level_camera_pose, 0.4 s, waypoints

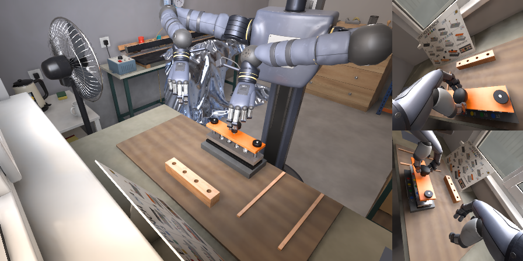R -48 416 822, 0 100 -1, -10 -1 -100, 36, tips 15 21 125, 24 72 125, 6 72 125, -10 40 66, -22 40 59. L 127 435 673, 0 100 0, 36 0 93, 36, tips 15 -20 125, 24 -71 126, 6 -71 125, -10 -41 63, -21 -40 57. Base. Camera 596, -1 57 82, 100 1 0
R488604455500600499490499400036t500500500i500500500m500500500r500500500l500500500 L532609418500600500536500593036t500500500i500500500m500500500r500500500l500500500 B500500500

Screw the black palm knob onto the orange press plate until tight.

R488604455500600499490500400037i501500500m501500500 L532610418500600500535499594020t500497500i500502499m500502500r500500499l500500499
